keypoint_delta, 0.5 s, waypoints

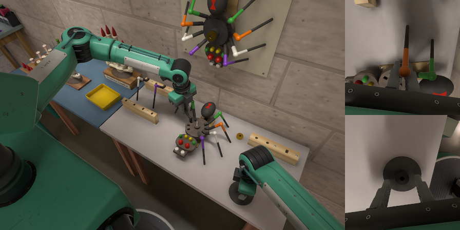R 186 757 281, 0 100 0, -34 0 -94, 48. L -7 695 611, 2 100 -1, 77 -1 63, 11. Base. Camera 801, -6 76 64, 100 8 0

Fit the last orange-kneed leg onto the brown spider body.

R500500500 L501513500492500493509500507 B500500500
